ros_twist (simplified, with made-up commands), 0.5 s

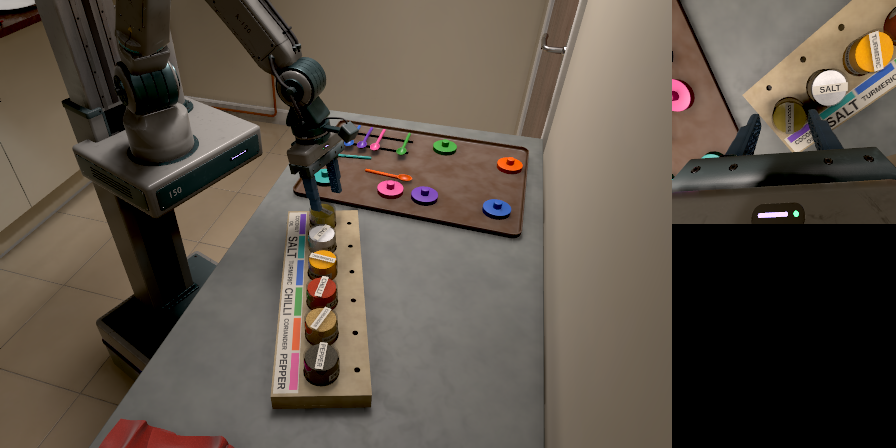R 530 30 100, 20 2 -98, 7 -100 -1, 59. Base. Camera 1032 -592 679, -47 61 -63, 80 60 -1

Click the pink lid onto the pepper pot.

twist: {linear: {x: 0.030, y: 0.228, z: 0.002}, angular: {x: 0.01, y: -0.10, z: 0.21}}
gripper: {position: 0.034}
cmd_vel: {linear: {x: 0.000, y: 0.000}, angular: {z: 0.000}}
